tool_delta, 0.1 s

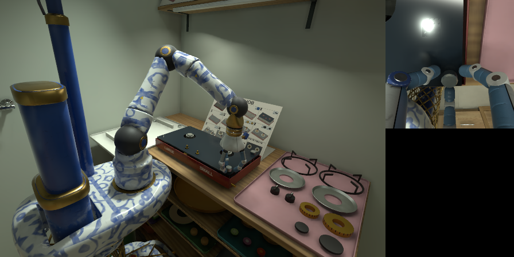R 165 440 665, 0 100 0, 23 0 -97, 34, tips 0 -25 146, 22 12 147, -22 12 146. Base. Camera 527, 2 38 92, 100 -4 0

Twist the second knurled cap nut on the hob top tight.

R500500500499500447499t500500500i500500500m501500500 B500500500
